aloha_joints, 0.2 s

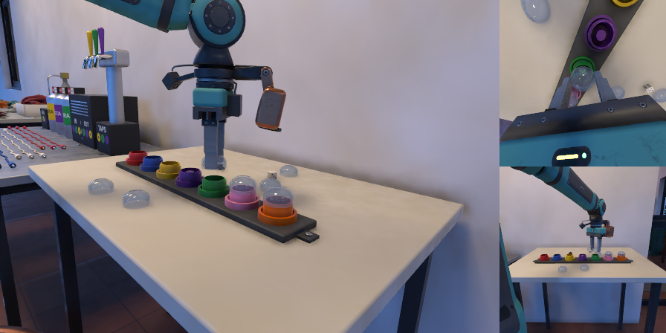R joints 45 -8 114 0 73 20, 422 -357 76, 0 0 -100, 91 42 0, 44. Camera 0 -680 191, 84 50 -23, 52 -86 4
[0.780, -0.131, 1.994, 0.003, 1.275, 0.352, 0.40]

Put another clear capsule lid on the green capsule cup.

[0.778, -0.129, 2.004, 0.003, 1.262, 0.353, 0.37]
